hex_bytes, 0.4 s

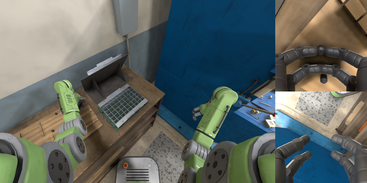R 419 670 286, 0 100 0, -97 0 22, 40, tips 18 -28 146, 18 28 147, -18 28 147, -18 -28 147. L -460 768 418, 0 100 0, -9 0 -100, 9, tips 18 12 130, 18 -13 130, -18 -5 129, -18 5 129. Base. Head 0 53. Camera 778, 0 80 60, 100 -1 0

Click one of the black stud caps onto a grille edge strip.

800800800800800800AE780080080080080080080080080080080080083C82E65280580576AFFF80080080080080C800800800800800800800800800800800800
